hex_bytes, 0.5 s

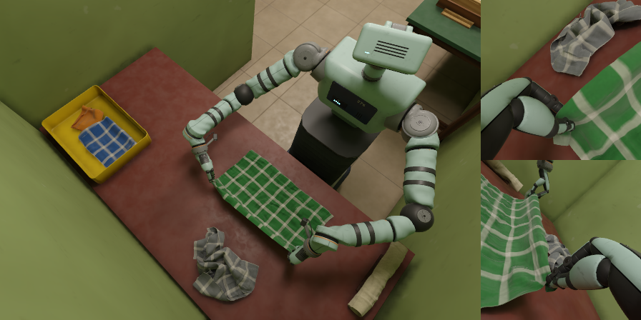R -105 1087 398, 13 91 -40, 29 -42 -86, 0, tips 12 38 105, 19 38 104, 5 44 108. L 204 1089 104, -1 98 19, 68 -13 72, 0, tips 13 -34 105, 19 -41 105, 3 -38 105. Base. Camera 1178, 1 91 40, 100 -1 0

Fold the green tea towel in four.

7E2806821806808805FFF8008008008008008008008008007FE7DA8167F58017FEFFF8008008008008008008008008007FB800800
